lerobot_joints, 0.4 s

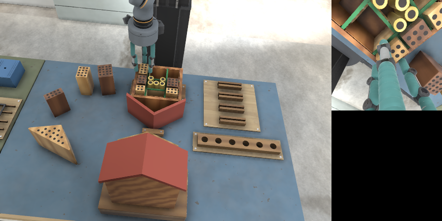R joints 55 -69 43 125 -3 14 -79, 445 -52 920, 0 0 -100, 100 0 0, 47. Torso joints 873. Base. Camera 1177 45 1666, -58 0 -81, -8 100 6
{"j1.pos": 54.6, "j2.pos": -68.9, "j3.pos": 42.9, "j4.pos": 125.2, "j5.pos": -3.1, "j6.pos": 14.0, "j7.pos": -79.3, "grip.pos": 37, "t1.pos": 872.6, "forward.pos": 0.0, "left.pos": 0.0, "turn_left.pos": 0.0}

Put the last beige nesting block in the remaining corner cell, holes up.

{"j1.pos": 56.7, "j2.pos": -64.6, "j3.pos": 37.9, "j4.pos": 124.9, "j5.pos": -4.7, "j6.pos": 19.9, "j7.pos": -87.7, "grip.pos": 37, "t1.pos": 872.6, "forward.pos": 0.0, "left.pos": 0.0, "turn_left.pos": 0.0}
